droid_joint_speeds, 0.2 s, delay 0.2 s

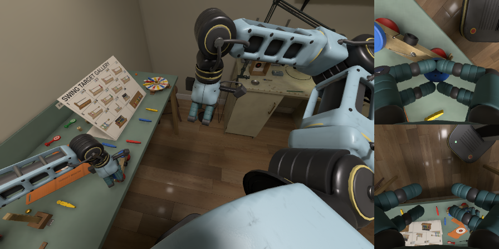R joints 126 70 -101 132 -65 99 113, 334 -232 317, 0 0 -100, -64 77 0, 35, tips 19 -26 110, 19 26 110, -19 26 110, -19 -26 110. L joints 81 33 -105 98 -100 72 -112, 448 104 47, 0 0 -100, -100 -1 0, 0, tips 19 7 109, 19 -8 109, -19 -9 109, -19 8 109. Torso joints 744. Base. Head -32 50. Camera 119 -42 619, 54 -34 -77, -53 -85 0

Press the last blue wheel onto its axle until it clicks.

[0.00, 0.00, 0.00, -0.01, 0.00, 0.00, 0.00, 0.68, 0.000, 0.000, 0.000, 0.000, 0.000, 0.000, 0.000, 0.000, 0.000, 0.000, 0.000, 0.000, -0.05, -0.03, -0.02, -0.06, -0.04, -0.05, -0.01, 1.00, 0.000, -0.006, -0.002, 0.000, 0.004, -0.008, 0.000, -0.001, -0.005, 0.000, -0.005, -0.008, 0.000, 0.000, 0.000, 0.00, 0.00, 0.00]
